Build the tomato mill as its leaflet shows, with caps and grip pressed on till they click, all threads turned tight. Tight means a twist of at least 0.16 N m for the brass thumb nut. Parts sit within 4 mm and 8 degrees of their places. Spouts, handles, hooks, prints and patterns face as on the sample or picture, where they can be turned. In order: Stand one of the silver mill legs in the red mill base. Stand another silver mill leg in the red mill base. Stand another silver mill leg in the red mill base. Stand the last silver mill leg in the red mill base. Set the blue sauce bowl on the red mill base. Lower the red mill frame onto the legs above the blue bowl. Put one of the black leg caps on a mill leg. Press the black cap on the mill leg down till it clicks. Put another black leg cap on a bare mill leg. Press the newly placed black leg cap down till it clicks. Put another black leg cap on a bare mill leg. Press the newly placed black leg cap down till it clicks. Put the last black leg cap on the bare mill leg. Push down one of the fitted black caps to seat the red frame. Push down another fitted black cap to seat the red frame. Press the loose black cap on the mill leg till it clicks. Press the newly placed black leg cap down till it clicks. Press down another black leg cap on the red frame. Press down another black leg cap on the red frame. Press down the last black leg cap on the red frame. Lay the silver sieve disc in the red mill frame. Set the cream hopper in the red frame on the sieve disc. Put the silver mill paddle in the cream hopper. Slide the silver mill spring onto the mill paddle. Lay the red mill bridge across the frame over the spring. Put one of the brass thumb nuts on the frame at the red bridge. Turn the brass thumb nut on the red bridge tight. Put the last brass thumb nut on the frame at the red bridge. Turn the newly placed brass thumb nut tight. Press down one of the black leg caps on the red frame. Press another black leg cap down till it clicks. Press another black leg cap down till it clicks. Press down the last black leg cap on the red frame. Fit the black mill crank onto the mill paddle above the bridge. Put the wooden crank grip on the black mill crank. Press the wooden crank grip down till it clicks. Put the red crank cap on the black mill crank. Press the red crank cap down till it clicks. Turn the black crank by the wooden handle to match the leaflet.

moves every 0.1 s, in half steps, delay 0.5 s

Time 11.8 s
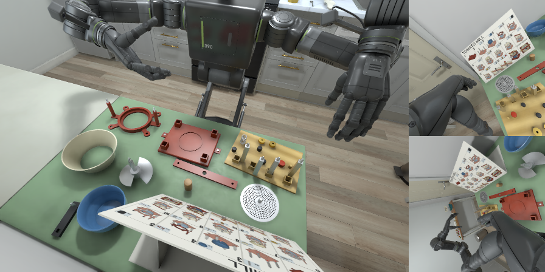C550 R471550363595470498524579444096t515488623i521606624m504606625r487607622l472604602e389557449 L577573328500600500532500595096t515512623i521394624m504394625r487393622l472396602e636571388

R364478470573554390500
R366500487567550389500
R373520505562548390500
R383538520558546392500e497502545
R397552536553546392500e498500546
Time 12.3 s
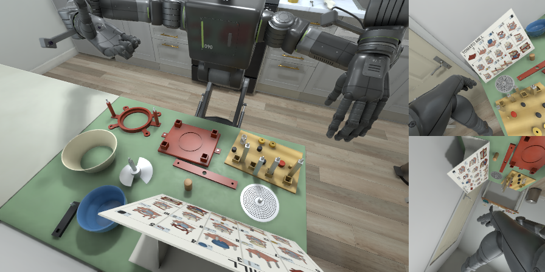C550 R445534350537433436568567469096t515488623i521606624m504606625r487607622l472604602e386557461 L577573329500600500532500595096t515512623i521394624m504394625r487393622l472396602e636571388

R410560549548548393500e498502546
R430568558543548397500e500504539
R445572565541548401500
R461572572540546407500
R474570578535546414500
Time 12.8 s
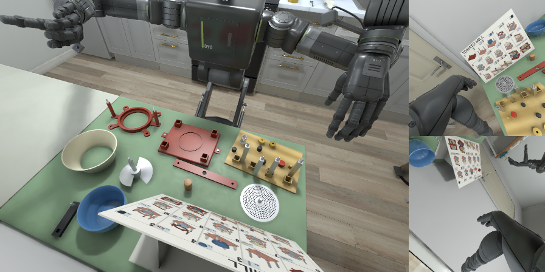C550 R411540348459482411590509457096t515488623i521606624m504606625r487607622l472604602e384558472 L576573328500600500532500595096t515512623i521394624m504394625r487393622l472396602e635571388

R485564580533544422500
R493560578532544428500
R501552575529542436500
R507546574529540445500
R511542572528538449500
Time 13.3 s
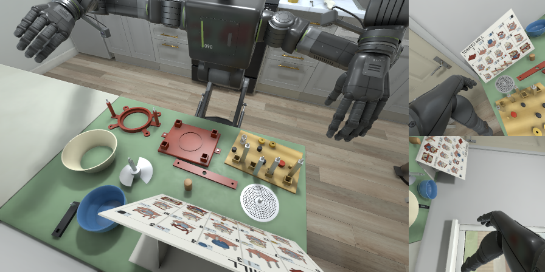C550 R396560363443555438554468422096t515488623i521606624m504606625r487607622l472604602e384559482 L576573328500600500532500595096t515512623i521394624m504394625r487393622l472396602e635571388

R513534568525536454500
R514530562523534462500
R514524555519528469500
R514520546518524474500
R511514539515520479500
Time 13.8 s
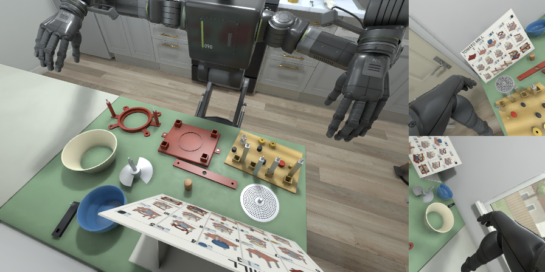C550 R396575383469591473504473404096t515488623i521606624m504606625r487607622l472604602e385561490 L576573329500600500532500595096t515512623i521394624m504394625r487393622l472396602e636571388

R509510531512516484500
R507506523509512489500
R505504515506506494500
R503500507504502498500
R501500503
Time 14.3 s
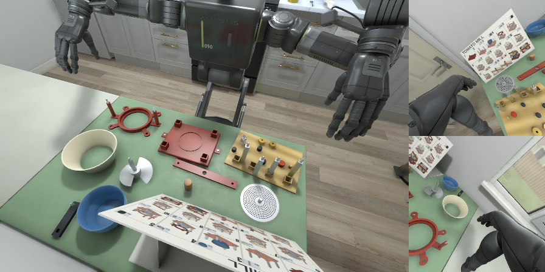C550 R400582397493600494475493404096t515488623i521606624m504606625r487607622l472604602e386562494 L576573329500600500532500595096t515512623i521394624m504394625r487393622l472396602e636571388

R500498500
hold
hold
hold
hold
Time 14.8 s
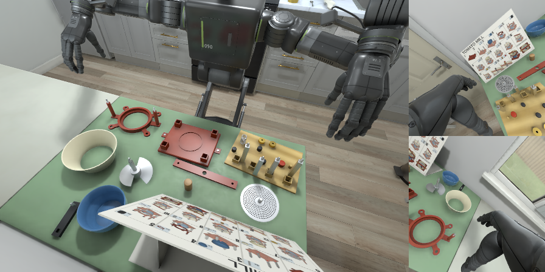C550 R402583402500600500468500405096t515488623i521606624m504606625r487607622l472604602e387562495 L576573329500600500532500595096t515512623i521394624m504394625r487393622l472396602e636571388

hold
R502496501
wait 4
Li499500500m500510500r500504501
Li497500500m500534493r500524499l501512505
Li495500500m501555471r501558481l504543504
Li495500500m502550457r502561455l507563481
Lm502529460r503540449l506551455
Lm501509478l503524457
